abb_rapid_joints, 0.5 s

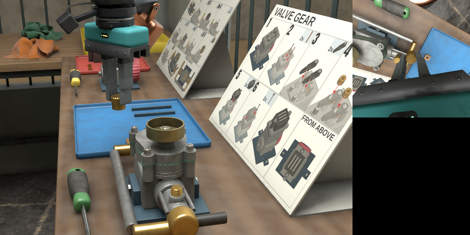R joints -21 -18 116 0 81 -17, 444 148 140, 0 1 -100, -61 79 1, 24. Camera 395 -604 373, 19 92 -35, 98 -20 0
MoveAbsJ [-20.9,-17.9,116.3,0.4,81.4,-17.1], vmax, fine, tool0;
g_MoveTo 24.4;

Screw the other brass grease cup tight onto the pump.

MoveAbsJ [-1.3,-17.2,111.4,0.1,85.6,-37.3], vmax, fine, tool0;
g_MoveTo 0.4;
